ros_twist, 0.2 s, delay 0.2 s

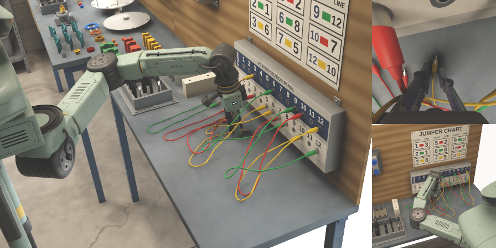R 787 19 21, 13 -3 -99, -29 -96 -1, 19. Base. Camera 177 -955 829, 34 75 -56, 88 -46 -9

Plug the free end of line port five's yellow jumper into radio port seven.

twist: {linear: {x: 0.001, y: 0.002, z: -0.002}, angular: {x: -0.01, y: 0.00, z: 0.00}}
gripper: {position: 0.000}
cmd_vel: {linear: {x: 0.000, y: 0.000}, angular: {z: 0.00}}
